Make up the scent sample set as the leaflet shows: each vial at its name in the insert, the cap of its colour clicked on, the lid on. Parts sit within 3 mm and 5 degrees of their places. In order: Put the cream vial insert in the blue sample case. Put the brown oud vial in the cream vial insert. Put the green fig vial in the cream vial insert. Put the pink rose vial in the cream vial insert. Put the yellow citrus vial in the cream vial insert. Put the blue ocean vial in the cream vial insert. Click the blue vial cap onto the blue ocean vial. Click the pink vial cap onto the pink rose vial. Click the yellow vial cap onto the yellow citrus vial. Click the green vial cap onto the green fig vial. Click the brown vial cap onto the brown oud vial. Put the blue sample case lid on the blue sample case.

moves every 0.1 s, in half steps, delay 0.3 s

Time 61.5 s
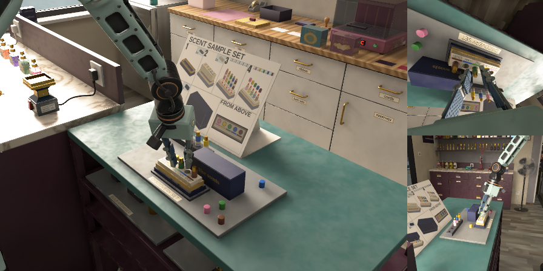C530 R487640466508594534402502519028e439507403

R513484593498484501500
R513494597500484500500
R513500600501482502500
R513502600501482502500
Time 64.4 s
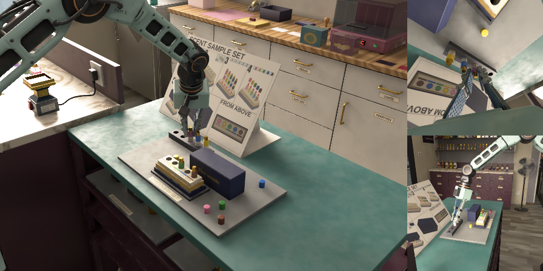C530 R493644509497594535400500493015e448530428

R500480500
R499460498499500498500
R497436492
R490426482e470452481
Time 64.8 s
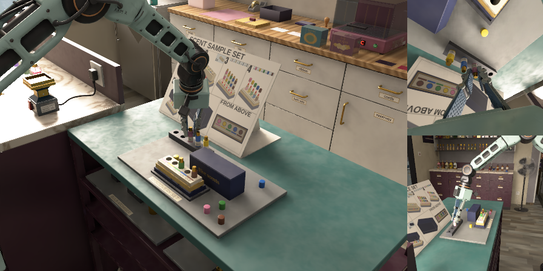C530 R493643509497594535400500493015e447529428

R480442453e469442465
R467470423
R461490408
R460498406499500503500
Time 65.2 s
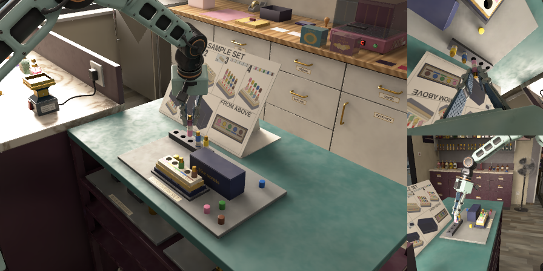C530 R491629506499594535400501493015e441518423

R459508412
R465514420
R475520442
R486522466498500501500
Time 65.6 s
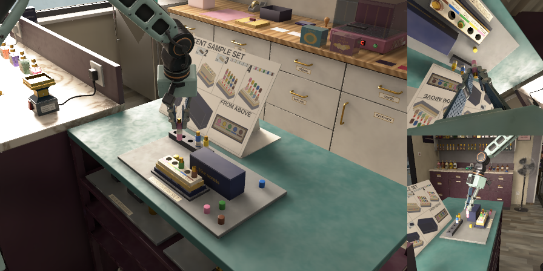C530 R483627487498594535400501493015e437507410

R494516487
R498506497
hold
hold
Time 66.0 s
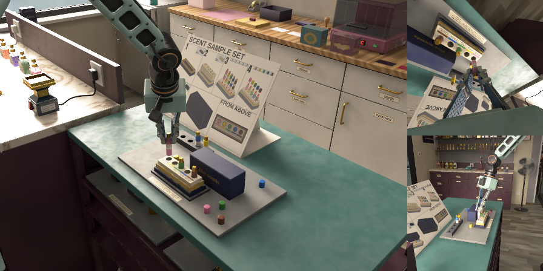C530 R478631476497594535400500493015e436505405

hold
R500502500
R502504499501500497500
R502506499
R500508500502500499500
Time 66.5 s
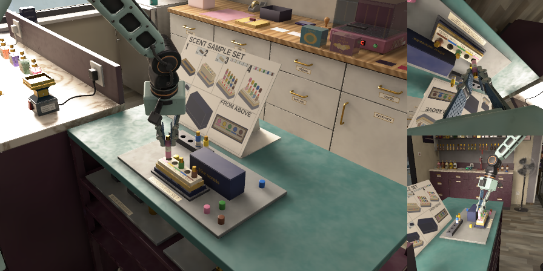C530 R478632476497594534400500493015e436505406

R500510500
R500512500
R502512499
R502510499
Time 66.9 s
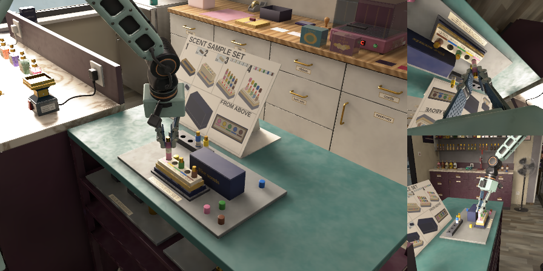C530 R478633476498594535400501493015e437506405

R500510500
R499510498
R499512498
R500512500
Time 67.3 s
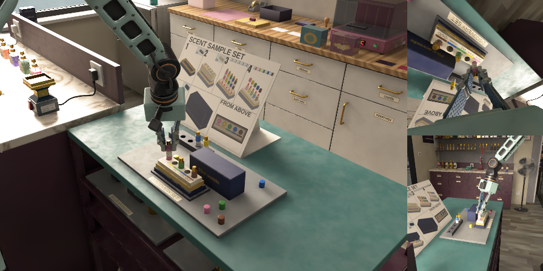C530 R479636476498594535400501493015e439507406

R500510500
R500510500
R500510500
R500512500
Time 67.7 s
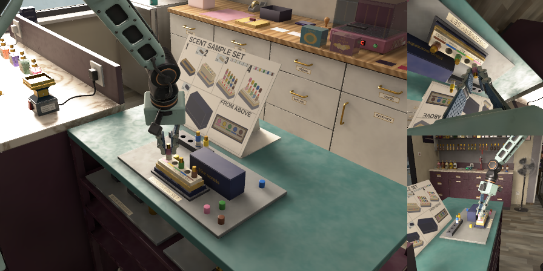C530 R478638476498594535400501493015e440508406

R500510500
R500510500
R500510500
R500510500
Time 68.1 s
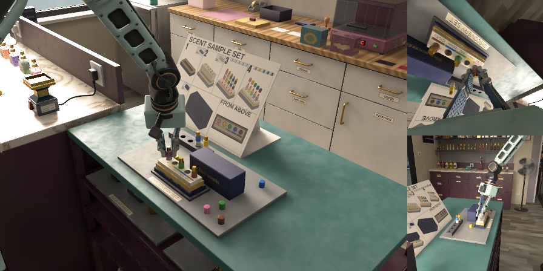C530 R478641476498594535400501493015e441509407

R500506500
hold
hold
R500500500500500500513
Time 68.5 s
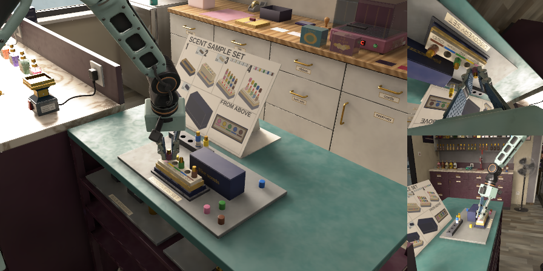C530 R478642476498594535400501493015e442510407

hold
hold
hold
R500492500
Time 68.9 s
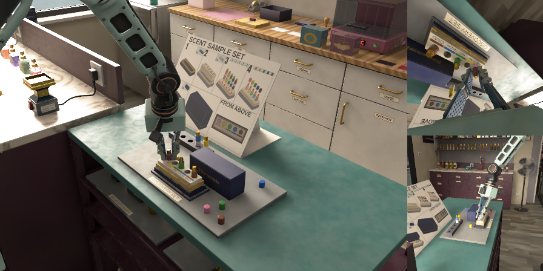C530 R478642476498594535400501493026e442510407

R500474500
R507452503500498500500
R515434511500494500500
R532440526500486500500
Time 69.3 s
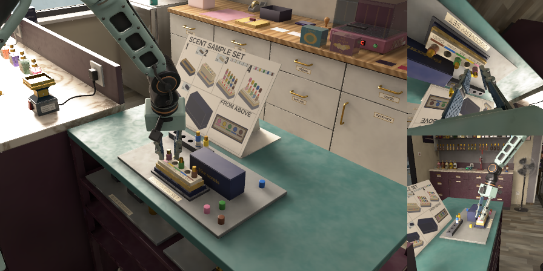C530 R478640476498594535400501493028e441509407

R554462543498476501500
R571486554498470501500
R578498558500468500500
R572508555501470502500
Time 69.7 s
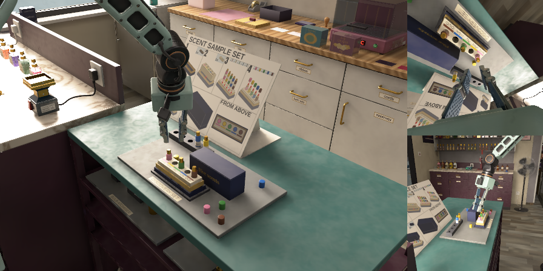C530 R485628481495594534401501483028e440509407

R567520551500472500500
R551530540502478499500
R530532523502488499500
R514522510
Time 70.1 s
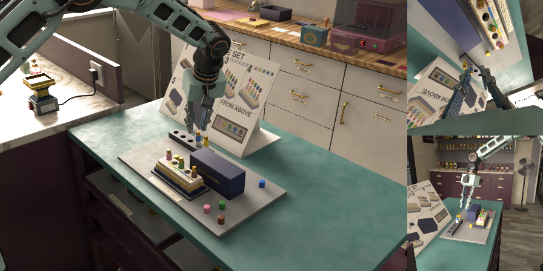C530 R501630492486594531408499461028e454526416

hold
R501500502
R500500500502500499500
hold
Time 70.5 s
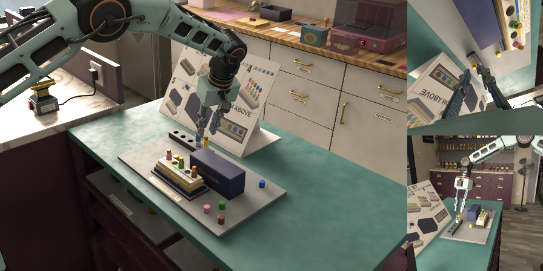C530 R505635496484594530410499456028e458534419

hold
R500510500
R500522500
R500530500
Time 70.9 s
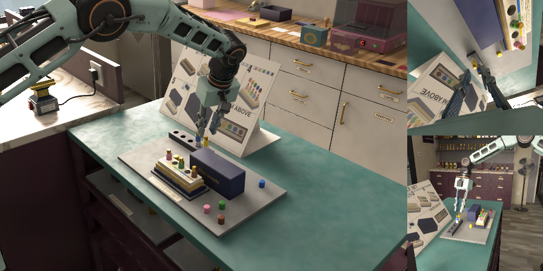C530 R505635496484594531410500455028e458534419

R499532498
R499528498
R500522500
hold
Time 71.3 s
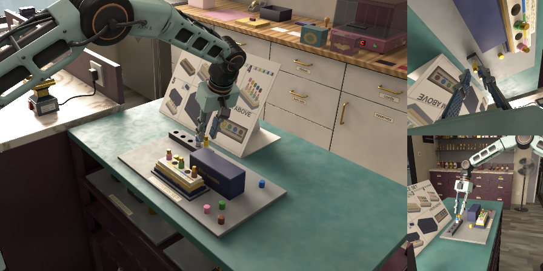C530 R505641496484594531410499455028e459537419

R500504500
hold
hold
R500500500500500500479
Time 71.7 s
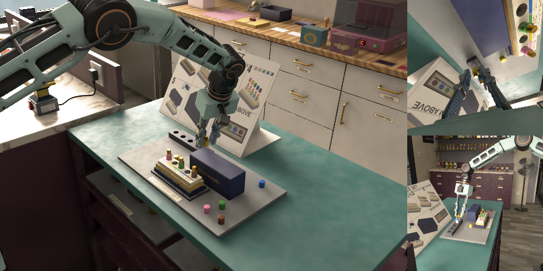C530 R505643496484594531410500455028e459538419

hold
hold
hold
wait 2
R500490500
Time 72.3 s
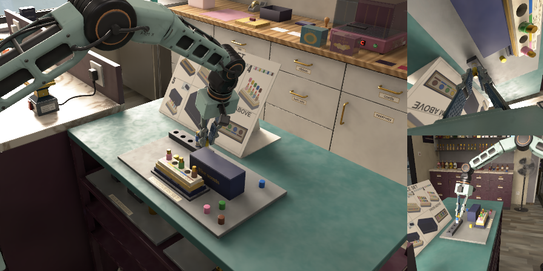C530 R505643496484594531410500455015e459538419

R500474500e489484502
R499450498
R495428496
R483428478
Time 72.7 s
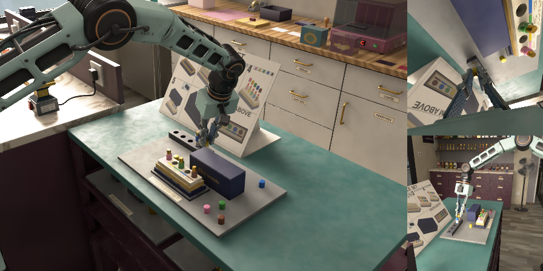C530 R505642496484594531410500456015e459537420

R460452452
R443478435
R439492428
R439502428
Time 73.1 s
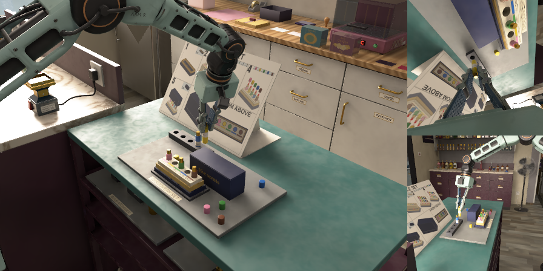C530 R502629492485594531410500456015e453525414

R441510431
R454518447
R470524467
R485520486
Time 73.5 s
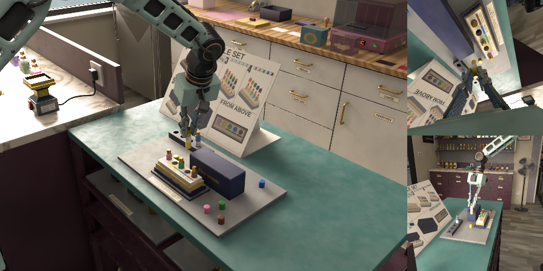C530 R489627477485594532410501456015e446512403

hold
hold
hold
R500502500499500498500
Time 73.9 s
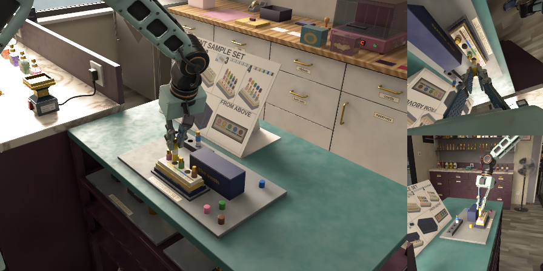C530 R483631471484594531410500455015e445511401

R501504497498500497500
R499506498
R500508500501500497500
R500512500
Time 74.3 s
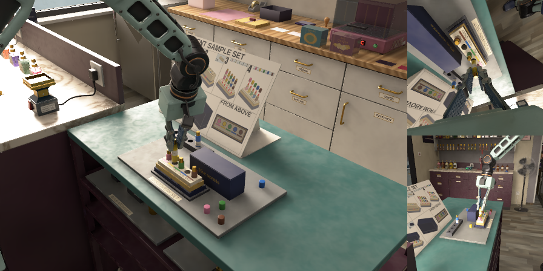C530 R483632471485594531411500455015e445510402

R499512498
R501512497
R500510500
R500510500
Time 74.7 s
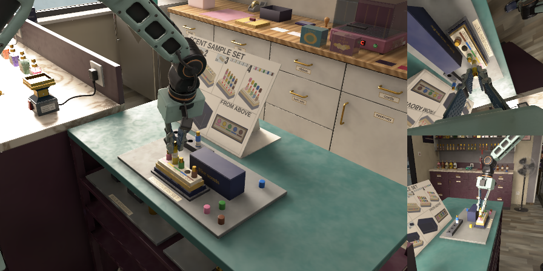C530 R483634470486594531411501455015e445511402

R500510500
R500512500
R500512500
R500512500
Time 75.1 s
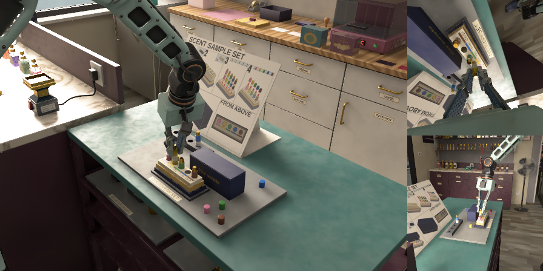C530 R483636470486594531411501455015e446512402

R500510500
R500510500
R500510500
R500510500
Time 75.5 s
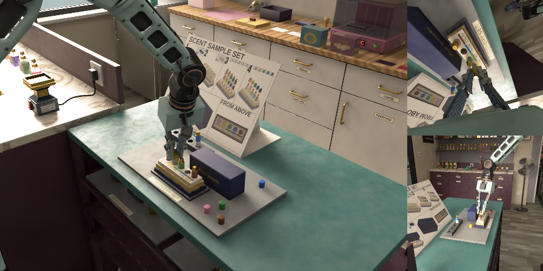C530 R483639470486594531411501455015e448513403

R500510500
R500512500
R500512500
R500508500
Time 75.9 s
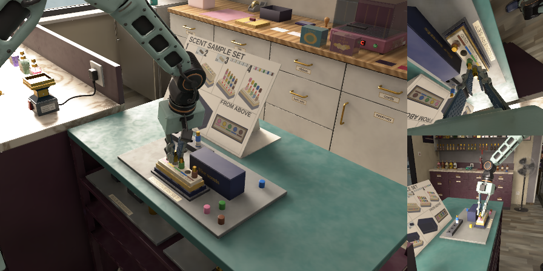C530 R483641470486594531411501455015e449514403

hold
hold
R500500500
hold
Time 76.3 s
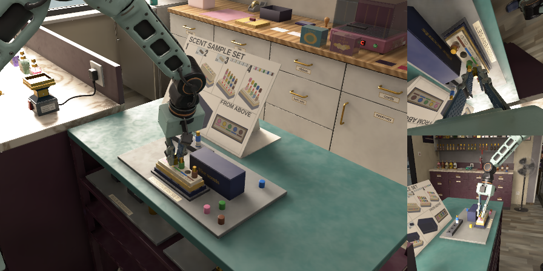C530 R483642470486594531411501455015e450515403

hold
hold
R500500500500500500513
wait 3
R500494500
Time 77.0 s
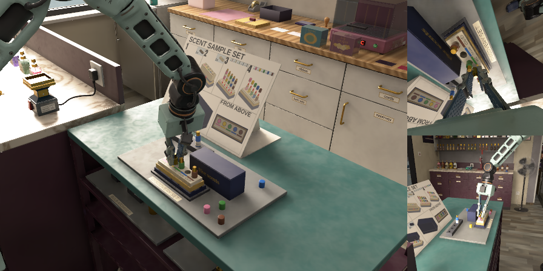C530 R483642470486594531411501455022e449515403

R500476500
R503456505
R509440520
R519440542
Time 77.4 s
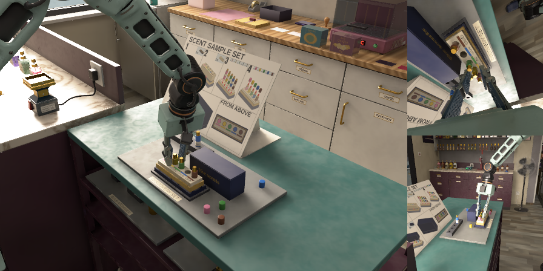C530 R483640470486594531411501455028e448514403

R531460566
R539480582499500503500
R541496586
R541506586501500502500
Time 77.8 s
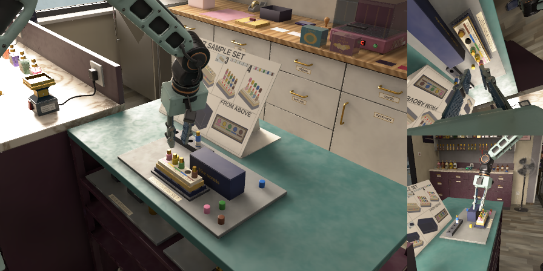C530 R487629479487594531411502455028e446513406

R538518581
R532528565
R520532540
R509526516
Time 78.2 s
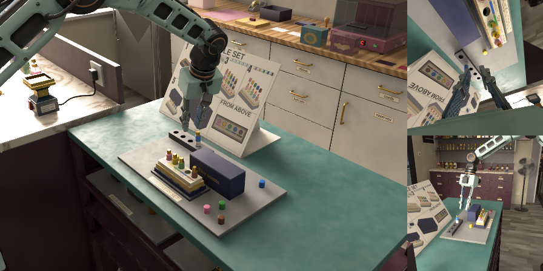C530 R496630497484594530411499455028e452526418

R503514505
hold
hold
hold
